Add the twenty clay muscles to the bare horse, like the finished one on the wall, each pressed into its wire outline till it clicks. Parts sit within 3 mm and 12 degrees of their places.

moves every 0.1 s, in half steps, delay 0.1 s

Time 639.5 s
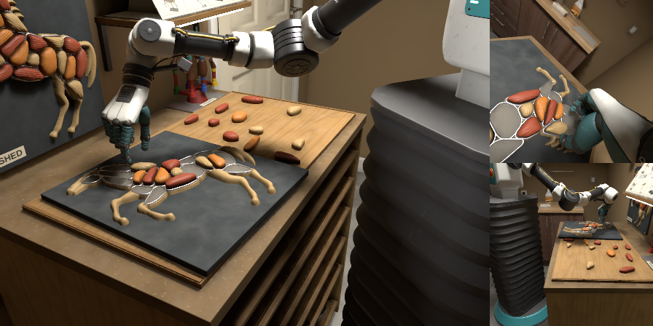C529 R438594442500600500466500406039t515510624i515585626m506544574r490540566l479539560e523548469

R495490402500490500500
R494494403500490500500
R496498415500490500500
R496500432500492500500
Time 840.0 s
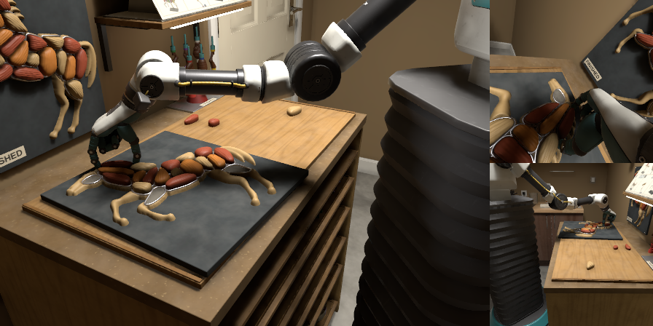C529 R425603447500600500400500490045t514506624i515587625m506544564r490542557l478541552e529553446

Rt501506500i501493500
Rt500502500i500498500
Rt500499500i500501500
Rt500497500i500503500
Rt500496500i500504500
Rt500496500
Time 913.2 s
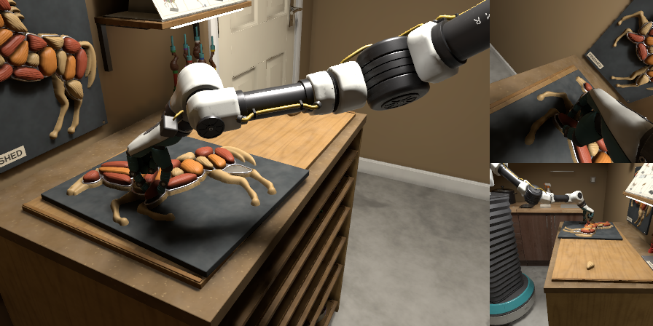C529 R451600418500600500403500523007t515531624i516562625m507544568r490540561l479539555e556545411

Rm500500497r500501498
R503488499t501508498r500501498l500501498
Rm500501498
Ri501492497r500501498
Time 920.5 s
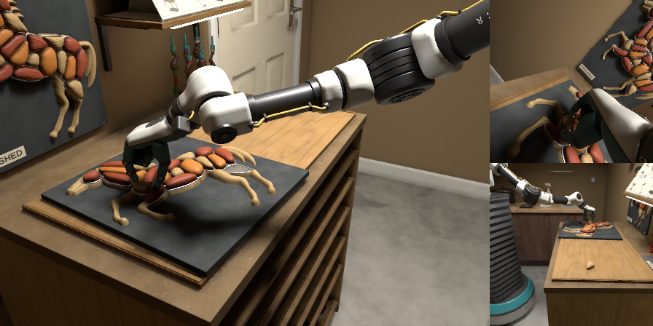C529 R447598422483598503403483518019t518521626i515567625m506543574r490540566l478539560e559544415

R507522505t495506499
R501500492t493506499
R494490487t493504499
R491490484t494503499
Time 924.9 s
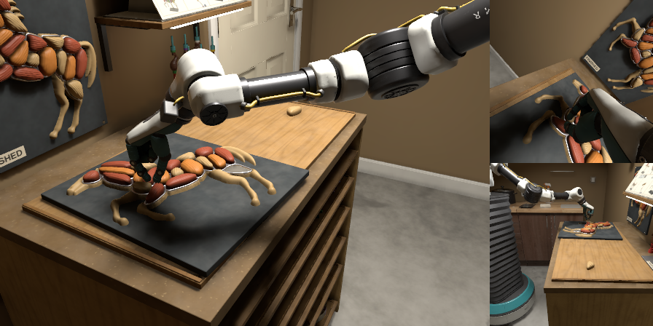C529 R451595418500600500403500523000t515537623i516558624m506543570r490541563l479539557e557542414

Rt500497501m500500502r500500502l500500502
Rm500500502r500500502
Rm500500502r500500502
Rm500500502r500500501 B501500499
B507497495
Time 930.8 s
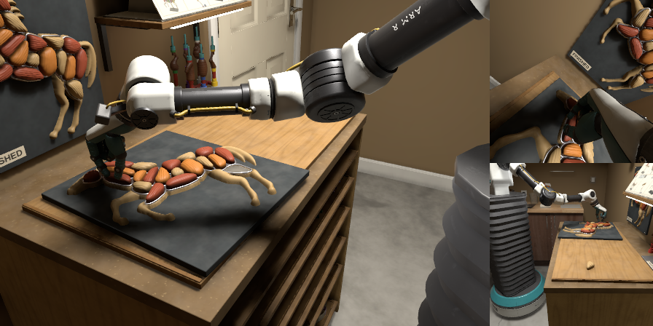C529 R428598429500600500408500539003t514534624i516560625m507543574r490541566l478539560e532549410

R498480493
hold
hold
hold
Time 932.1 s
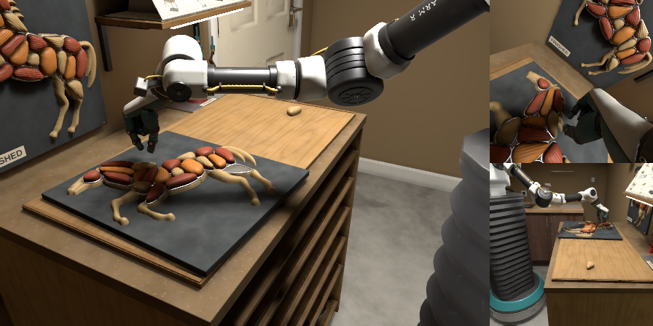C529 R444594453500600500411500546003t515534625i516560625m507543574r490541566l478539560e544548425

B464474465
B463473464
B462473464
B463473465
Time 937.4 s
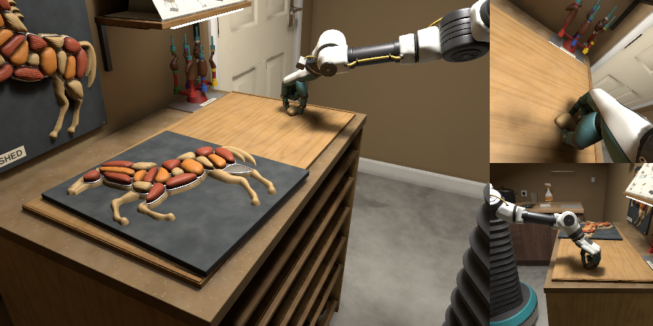C529 R533608541500600500430500571019t515523625i515569626m507543574r490541566l478539560e618544481

Rt501511497i502489497m500500497
R501490496t501512497i501488497m500500497r500500497l501500497
R501478496m500500497r500500497l501500498
R501466498m500500497l500500498
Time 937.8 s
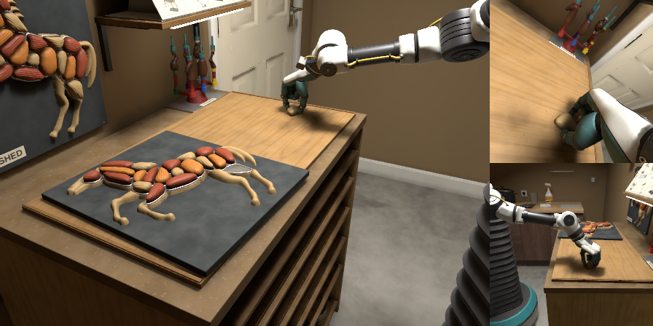C529 R533608541500600500430500571017t515523624i516567625m507543571r490540562l479539557e618544481

R501458498m500500497r500500497l500500498
R501460496
R501468496m500500497r500501497l500501498
R503480497
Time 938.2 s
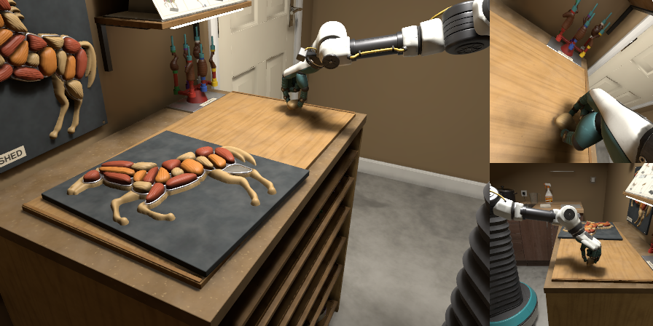C529 R533602541500600500430500571017t515523624i515567625m507544567r490540559l479539554e620540484

Rm500500497l500501498
Rm500501498r499501499
hold
hold
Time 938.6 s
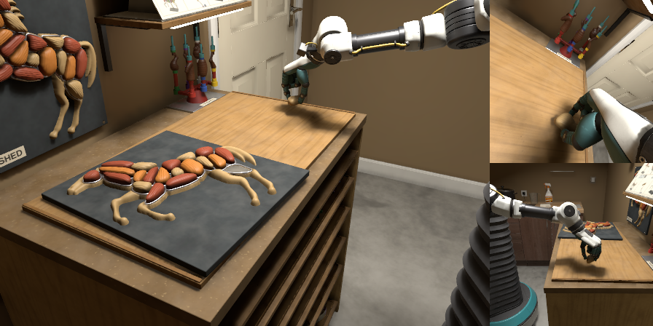C529 R533600541500600500430500571017t515523624i515567625m507544564r490542557l478541552e621538485

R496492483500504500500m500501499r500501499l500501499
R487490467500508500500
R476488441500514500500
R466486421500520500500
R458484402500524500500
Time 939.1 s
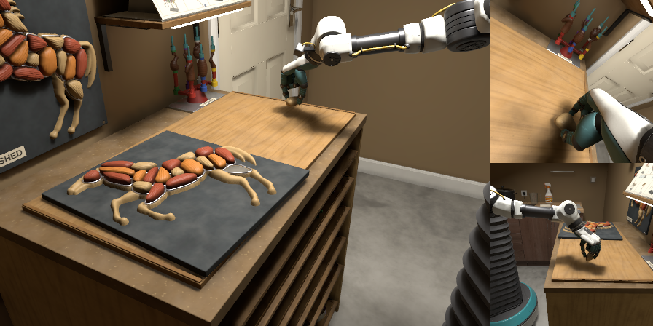C529 R531599536500600500433500575018t515523624i515567625m507545563r490542556l478542551e621540484

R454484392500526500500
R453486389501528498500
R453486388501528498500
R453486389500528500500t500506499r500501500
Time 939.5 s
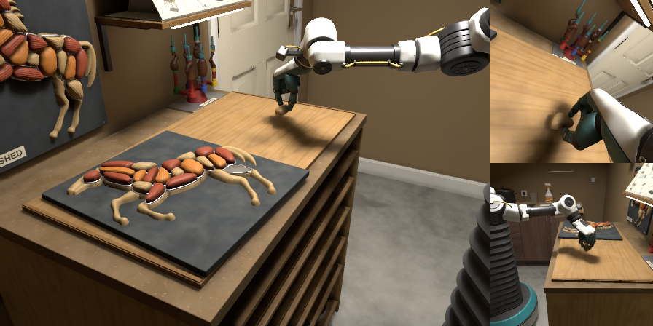C529 R523597517500600500447500585007t516530623i516559623m507545563r490542556l478542551e614552473

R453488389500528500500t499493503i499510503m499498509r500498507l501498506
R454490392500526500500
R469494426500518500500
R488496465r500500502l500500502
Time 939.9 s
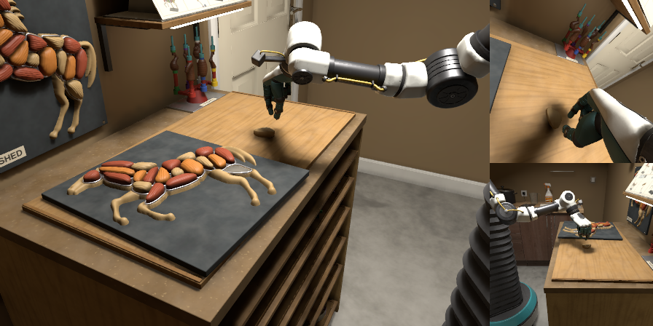C529 R513595496500600500463500593010t515529624i516564625m506543569r490541561l479540555e600562454

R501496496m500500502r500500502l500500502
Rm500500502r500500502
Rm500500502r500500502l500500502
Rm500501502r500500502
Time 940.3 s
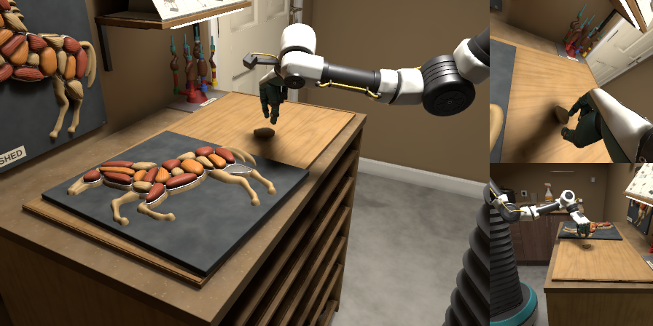C529 R512595492500600500467500594013t515526625i516567626m506543572r490541564l479539558e598563450

Rt500499500i500501500
R500496500500504500500t500488500i500513500
R500496504500512500500
R499496508500520500500
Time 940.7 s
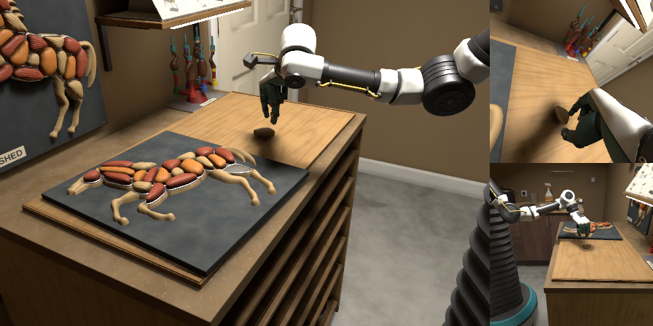C529 R512595492500600500467500594018t515524625i516570626m506544574r490541566l478540559e597563450

R499498508500524500500
R498500510500526500500
R496502511500528500500
R497504514500532500500
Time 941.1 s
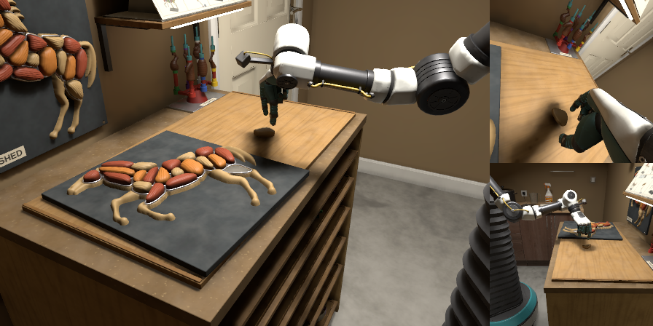C529 R511595494500600500481500598032t515515625i515580626m506544574r490541566l478540559e593561448

R497504514500534500500
R497504514500534500500
R498504512500532500500
R498506510503526499500
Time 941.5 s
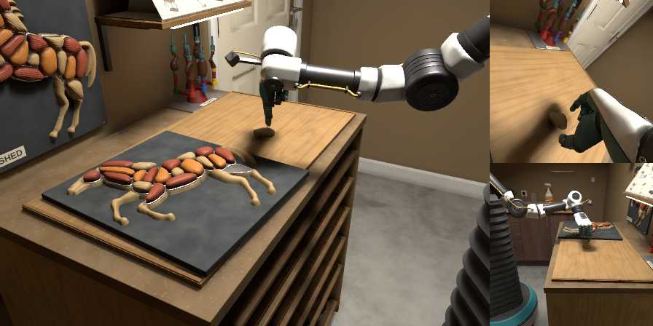C529 R510597497500600500502500600032t515514625i515580626m506544574r490541566l478540559e586558446

R500506506503518499500
R501504503
hold
hold
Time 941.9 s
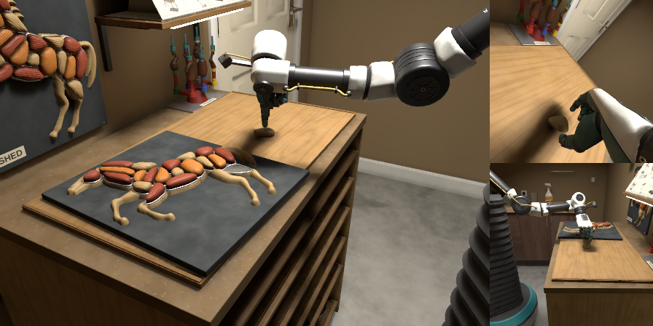C529 R510598499501600500516500599032t515514625i515580626m506544574r490541566l478540559e582555445

hold
B503500497
B509500491
B518501482
B526501473
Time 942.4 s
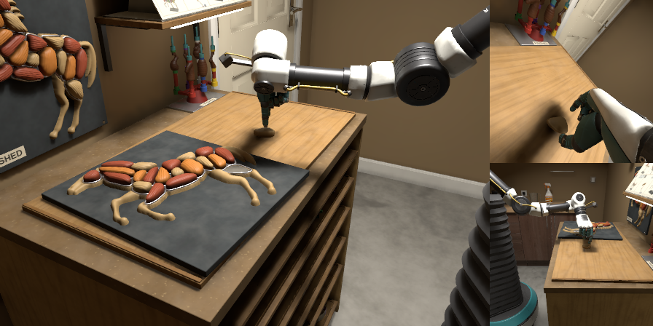C529 R510598500500600501516499599032t515514625i515580626m506544574r490541566l478540559e581555445

B533501465
B540501459
B544501455
B547501452
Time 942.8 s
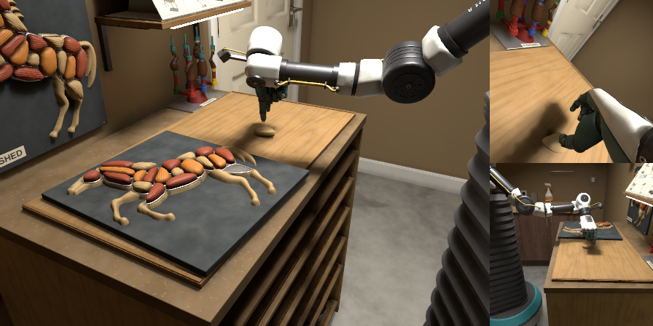C529 R510598510500600500525499597032t515514625i515580626m506544574r490541566l478540559e575555449

B547500451
B546500452
B543500454
B540501458
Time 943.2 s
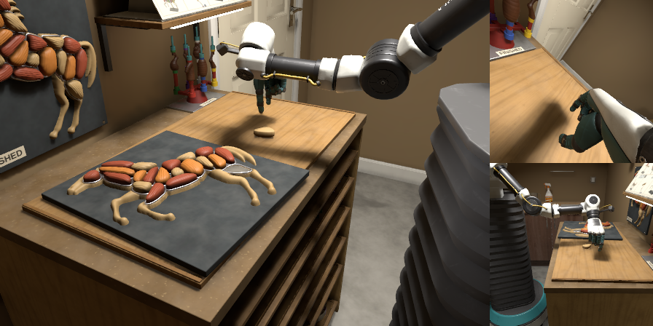C529 R510599526501600500538499592032t515514625i515580626m506544574r490541566l478540559e568555456

B534501465
B527501473
B518500481
B509500490
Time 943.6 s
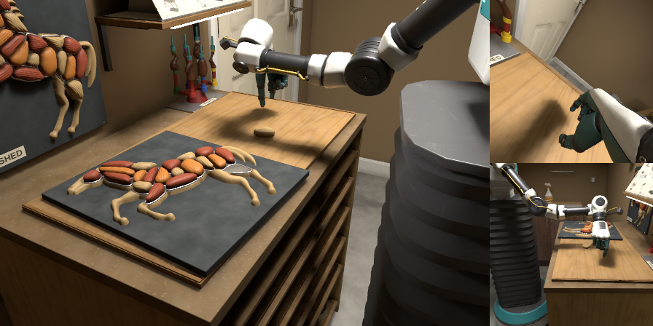C529 R513599537501600500548500588032t515514625i515580626m506544574r490541566l478540559e563555462

hold
hold
hold
hold
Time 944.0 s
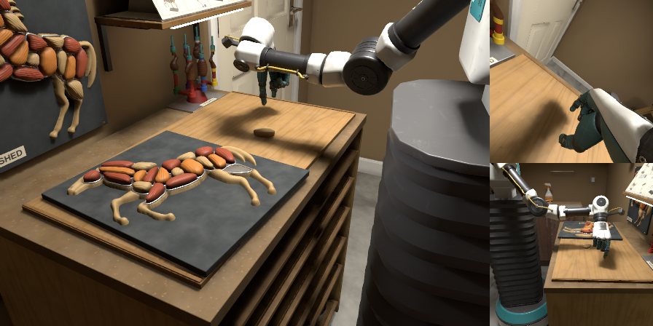C529 R514598539500600500549500587032t515514625i515580626m506544574r490541566l478540559e563556463

hold
hold
hold
hold
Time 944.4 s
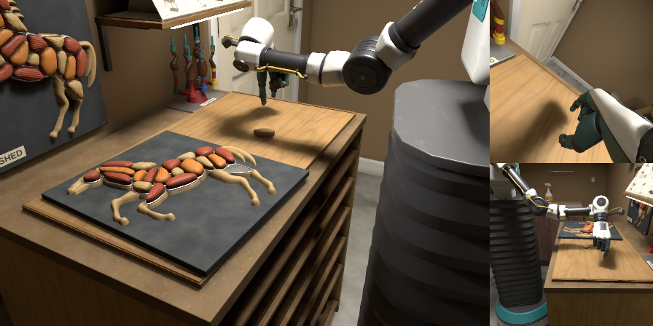C529 R514598539501600500549499587032t515514625i515580626m506544574r490541566l478540559e562555463

R502494494t500502500i500499500
R500492483500496500500t500505499i500496499
R497490464499492502500t500511499i500491499m500500498r500500498l501500498
R494486438499484502500t500500499i500499500m500499500r500499500l501499500
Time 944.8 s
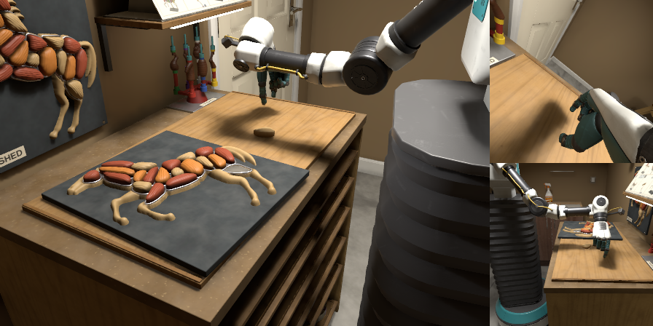C529 R514598538501600500549499587030t515516625i515578626m506544574r490541566l478540559e562556463

R491484413500478500500t500497500m500500501
R489486395500474500500m500500501r500500501l500500501
R488490386500472500500
R489496391500472500500
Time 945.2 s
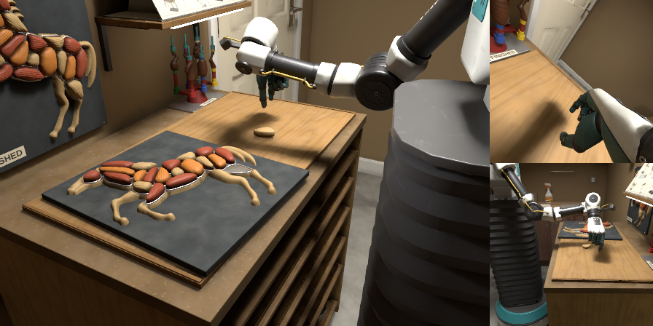C529 R512596524500600500537500593028t515517624i515577625m506543574r490540566l479539559e568563455

R491498402500476500500
R492502420500480500500
R493502435500484500500
R494502455498488499500
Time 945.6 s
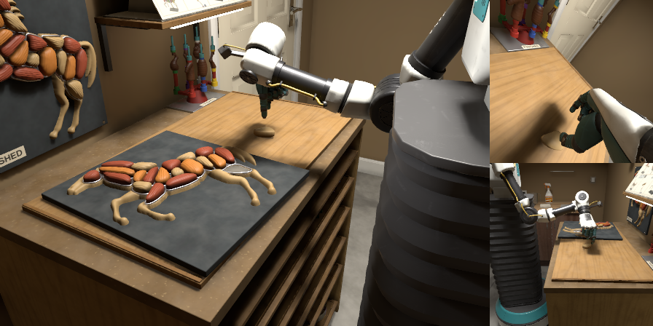C529 R510596505500600501522500598029t515517624i515577625m506544574r490540566l479539559e572570442

R496500471498492499500
R499498485
R500498494
hold
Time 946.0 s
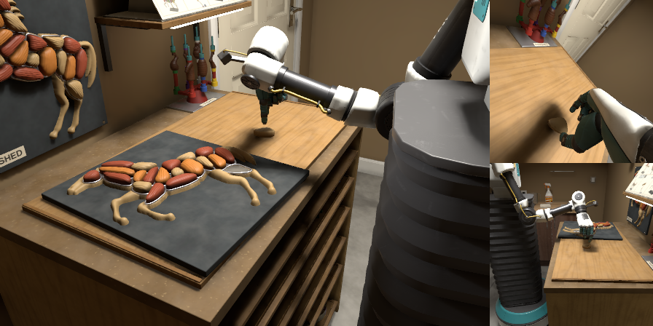C529 R509597499500600500516500599029t515517624i515577625m506544574r490540566l479539559e573572437

hold
hold
R501498498502500505500
R501498496504500512500
R503500497504500523500
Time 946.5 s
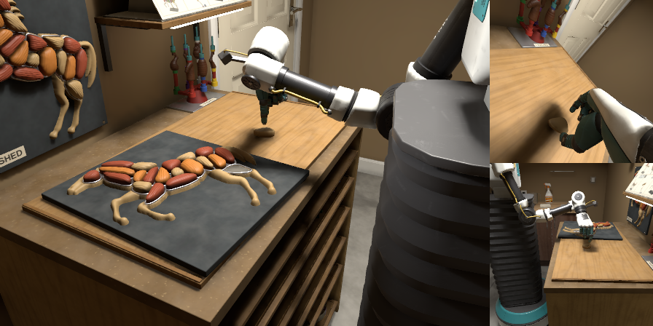C529 R509597499498600500516500599029t515517624i515577625m506544574r490540566l479539559e573572437

R508500497505500532500
R510502497508500542500
R510504495509500549500
R510504495508500552500
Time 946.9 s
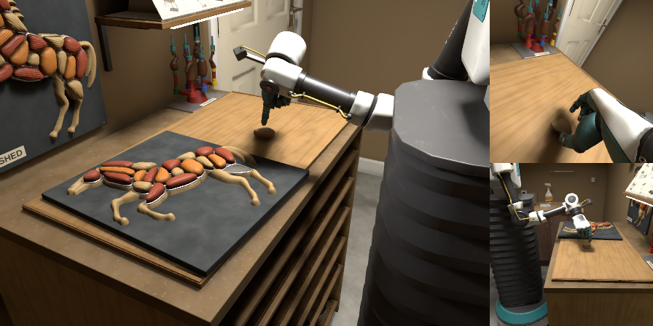C529 R509598499477597504516500599029t515517624i515577625m506544574r490540566l479539559e583574436

R510504495508500552500
R508504497507500548500
R506504496508500542500
R503502497505500532500
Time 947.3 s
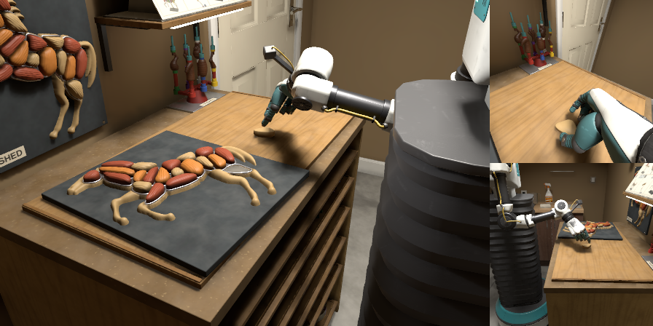C529 R510598499447584509516500599029t515517624i515577625m506544574r490540566l479539559e600576435

R501502496503500520500
R501504498502500511500
R499508497
R500514500
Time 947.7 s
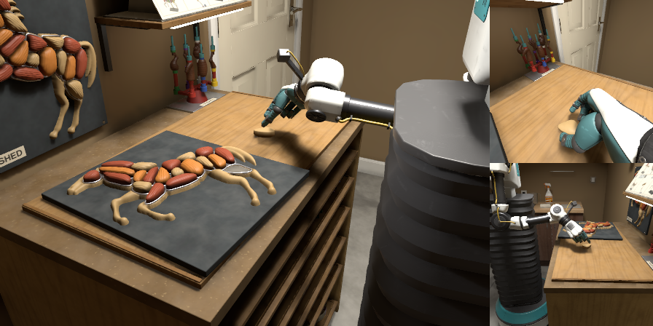C529 R510599499436576510516500599029t515517624i515577625m506544574r490540566l479539559e608575434

R498520499
R499524497
R499524497
R499518497
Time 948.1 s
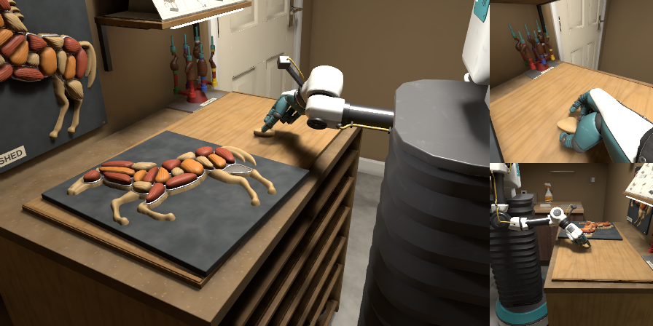C529 R510603499436576510516500599029t515517624i515577625m506544574r490540566l479539559e608575433

R500512500
hold
hold
R499498497
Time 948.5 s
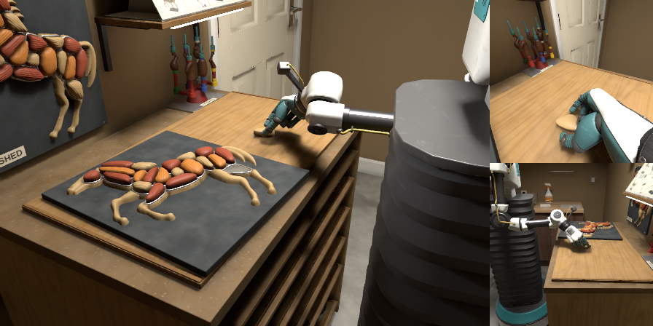C529 R510606499436576510516500599029t515517624i515577625m506544574r490540566l479539559e608575433

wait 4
R496498499
hold
hold
hold
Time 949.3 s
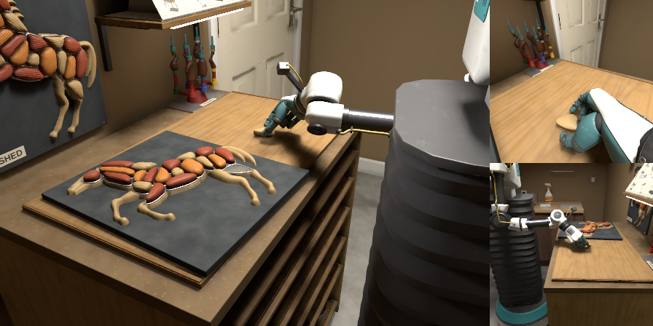C529 R510606499436576510516500599029t515517624i515577625m506544574r490540566l479539559e608575433

Rt500506500i500494500
Ri500489500
Ri500495500
Rt500504500i500494500
Rt500503500
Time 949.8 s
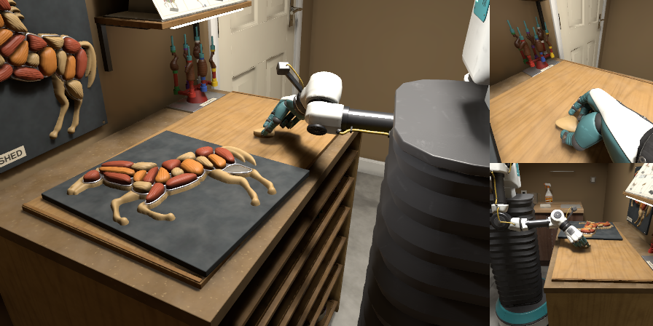C529 R510606499436576510516500599019t515522624i516569626m506543574r490540566l479539559e608575433

Rt500503500
Rt500501500i500497499
Rt500505499i500493498m500500498r500500498l500500498
R498496499t500504499i500495499m500500497r500500497
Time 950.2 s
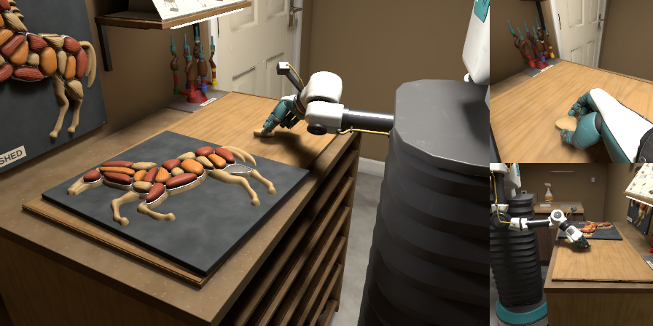C529 R510606499436576510516500599017t515523624i516567626m506543574r490540566l479539559e608575433

R498492499t500505499i500495499m500500497r500500497l500500497
R498486499m500500497r500500497
R501478498t500505499i500495499m500500497l500501498
R501474498m500500497r500501498
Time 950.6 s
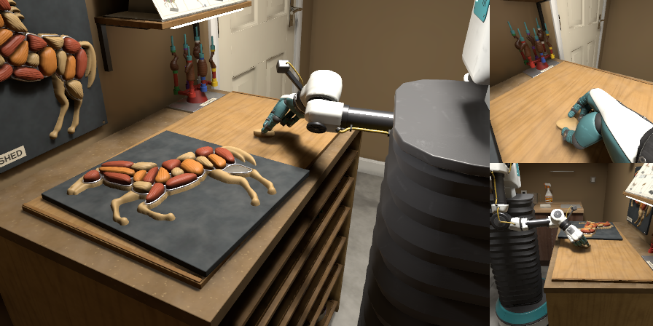C529 R510605499436576510516500599011t515527624i516563625m506544570r490540562l478539556e608575433

R499474497t500499501i500504501m500499504r500501503l500499504
R498480499m500499504r500500505
R498486499500500496500l501499503
R498492499499500491500i499501500m500501502
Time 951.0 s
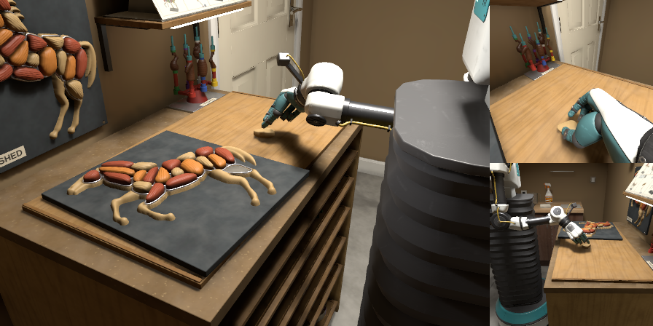C529 R510601499436576510516500599012t515527624i516565625m506543572r490540565l478539559e608575434

R496494499496500481500
R494496498495500479500
R494496498498500484500
hold
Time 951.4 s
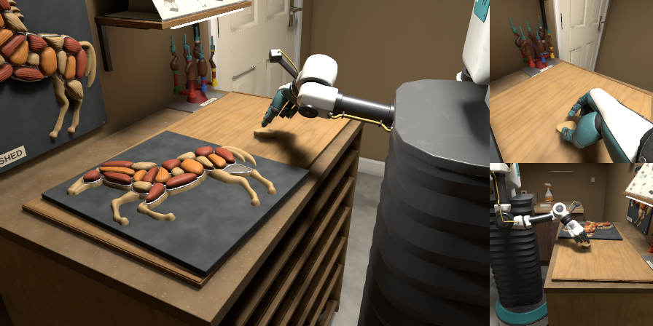C529 R510600499445583508516500599013t515527625i515566625m506543574r490540566l479539559e604575434

hold
hold
R503498499503500514500t500489500i500512500
R505500498503500525500t500487500i500513500
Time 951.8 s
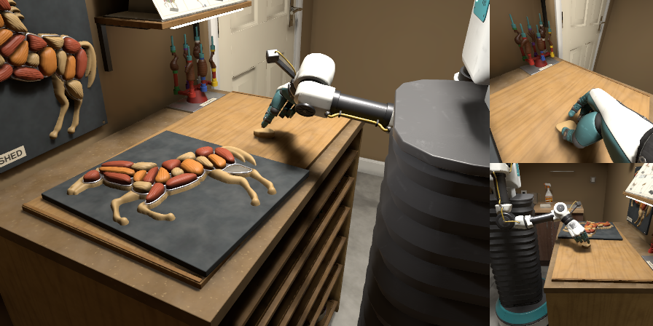C529 R510600499446584509516500599013t515527625i515567625m506543574r490540566l479539559e602576434

R505502498504500523500
hold
hold
hold
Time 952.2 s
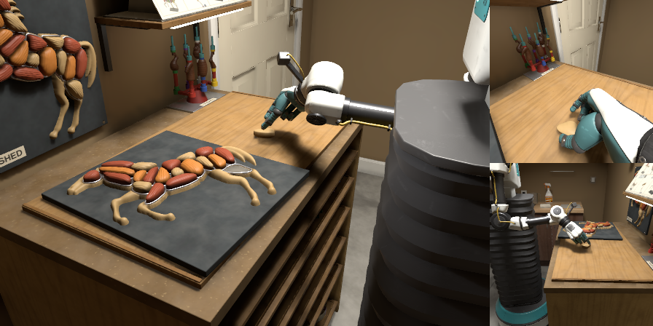C529 R510600499436576510516500599032t515514625i515579625m506544574r490540566l479539559e608575434

hold
R501502498t500502500i500499500
R503506497
R505514498
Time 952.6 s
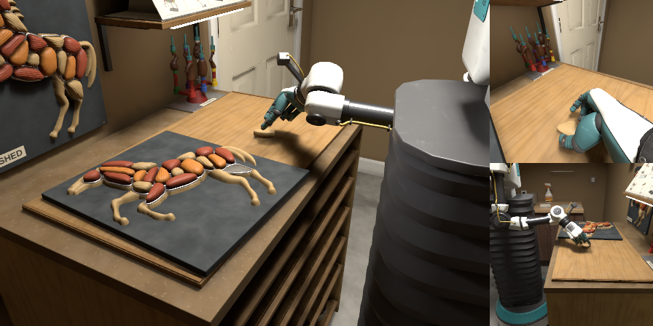C529 R510601499436576510516500599031t515515624i515579625m506544574r490540566l479539559e608575434

R506520496
R503524497
R501524496
R499518497
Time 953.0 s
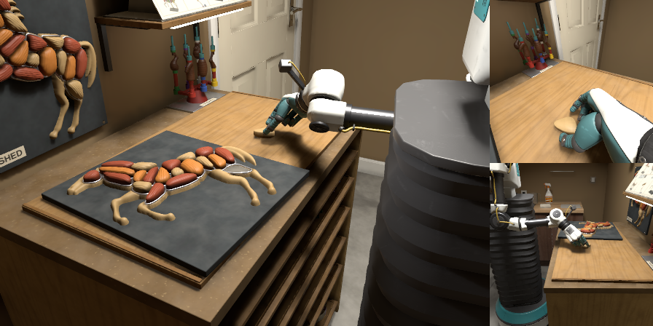C529 R511605499436576510516500599030t515516625i515578625m506544574r490540566l479539559e609575433

R501512498
R500504500
hold
hold
